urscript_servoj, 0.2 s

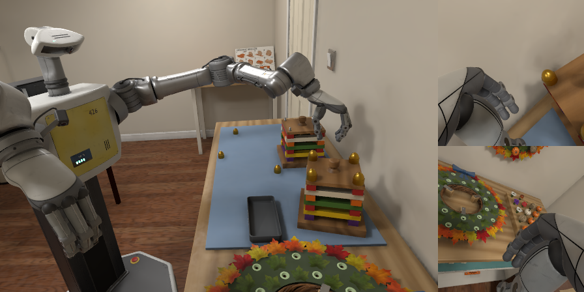R joints 94 95 -71 114 -96 76 -127, 544 -342 260, 0 0 -100, 98 -17 0, 30, tips 15 28 134, 25 73 135, 7 74 135, -11 74 132. L joints 87 58 -77 79 68 -68 59, 829 319 196, 0 0 -100, -97 -24 0, 36, tips 14 -24 134, 25 -77 135, 6 -77 135, -12 -78 131. Torso joints 649. Base. Camera 928 -536 558, -46 79 -42, 88 47 -8
servoj([1.6353, 1.6545, -1.2447, 1.9921, -1.6709, 1.3202, -2.2100]) # right
rq_move(182) # right
set_thumb([0.015, 0.028, 0.134]) # right
set_index([0.025, 0.073, 0.135]) # right
set_middle([0.007, 0.074, 0.135]) # right
set_ring([-0.011, 0.074, 0.132]) # right
servoj([1.5149, 1.0056, -1.3373, 1.3785, 1.1801, -1.1890, 1.0294]) # left
rq_move(166) # left
set_thumb([0.014, -0.024, 0.134]) # left
set_index([0.025, -0.077, 0.135]) # left
set_middle([0.006, -0.077, 0.135]) # left
set_ring([-0.012, -0.078, 0.131]) # left
set_torso([0.649])
set_base([0.000, 0.000, 0.0000])

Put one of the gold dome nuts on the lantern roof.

rq_move(181) # right
servoj([1.4351, 1.0546, -1.3479, 1.4413, 1.1025, -1.1781, 1.1494]) # left
rq_move(165) # left
set_thumb([0.014, -0.025, 0.134]) # left
set_base([0.000, 0.000, -0.0002])
